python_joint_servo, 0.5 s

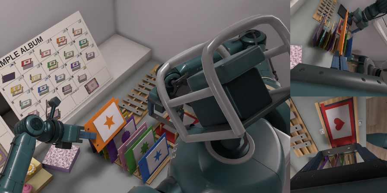R joints 86 58 -95 125 -98 84 -29, 366 -213 93, 1 0 -100, -99 -11 -1, 104. L joints 76 45 -77 98 124 -67 -25, 435 56 189, -22 -74 -63, -87 -15 47, 2. Torso joints 377. Base. Camera -147 456 1037, 48 -53 -70, -74 -67 0
right.servo_j([1.494, 1.008, -1.666, 2.179, -1.709, 1.463, -0.504])
right.gripper.move(0.104)
left.servo_j([1.329, 0.779, -1.341, 1.705, 2.167, -1.167, -0.436])
left.gripper.move(0.002)
torso.move(0.377)
base.move(0.000, 0.000, 0.000)

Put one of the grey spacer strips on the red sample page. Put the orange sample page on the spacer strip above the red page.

right.servo_j([1.478, 1.035, -1.702, 2.241, -1.743, 1.432, -0.456])
right.gripper.move(0.096)
left.servo_j([1.321, 0.694, -1.337, 1.530, 2.218, -1.233, -0.462])
left.gripper.move(0.000)
